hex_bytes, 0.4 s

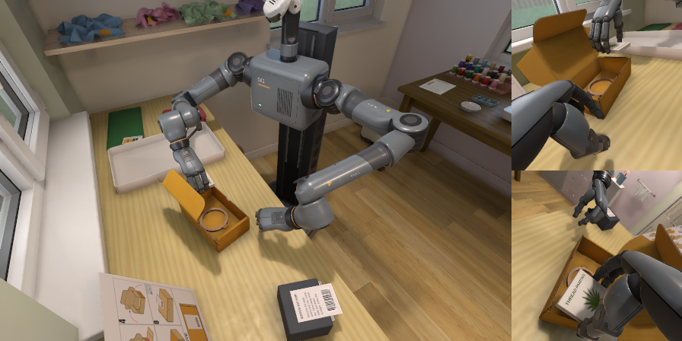R -213 659 641, 0 100 0, 53 0 -85, 65, tips 17 2 124, 27 84 125, 6 84 125, -16 84 121. L 28 703 508, -7 90 42, 100 7 1, 15, tips 17 -24 124, 25 -69 125, 6 -44 75, -13 -40 67. Base. Camera 783, -1 69 73, 100 2 0

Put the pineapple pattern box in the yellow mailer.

88DBC48127FB80F68B79B7F4808800800800800800800800800800800800800800800800800D76800800800800800800800800800800800800800800800
